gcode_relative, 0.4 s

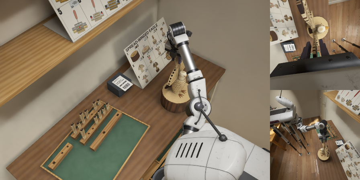R 567 -573 1230, 0 -19 -98, -100 -5 1, 28. Base. Camera 123 341 2209, 39 -49 -78, -79 -61 -1

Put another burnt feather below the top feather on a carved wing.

G91 G1 X-0.4 Y7.6 Z14.3
